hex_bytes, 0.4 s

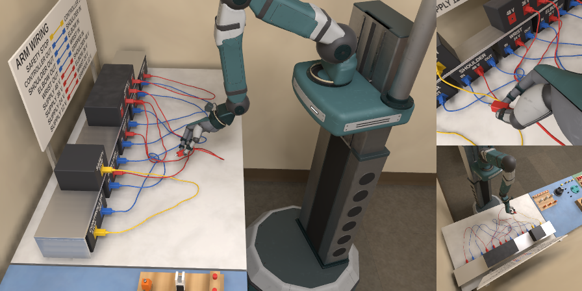R -102 880 971, -47 58 -66, -58 36 73, 3, tips 16 33 124, 16 57 125, 6 45 62. Base. Camera 1814, 1 66 75, 100 -1 0

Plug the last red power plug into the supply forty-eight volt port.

8FEB9462D6A7954B00FFF800800800800800800800800800800800800
